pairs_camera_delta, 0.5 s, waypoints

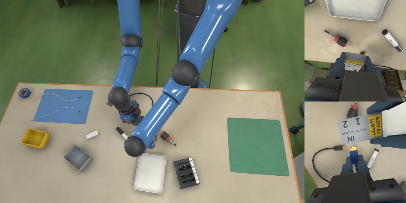R -72 91 1094, 27 49 83, -24 87 -44, 19. L -15 155 1053, 21 -2 98, -96 -17 21, 50. Base. Camera 1100, -10 -49 -87

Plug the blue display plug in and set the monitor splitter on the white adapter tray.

R: position x=+8 y=+1 z=-2 rotation rx=+0.0 ry=-0.1 rz=+0.0 grip=-19 | L: position x=+0 y=+0 z=+1 rotation rx=+0.1 ry=+0.0 rz=+0.0 grip=-10 | base forward=+0 left=+0 turn_left=+0.0
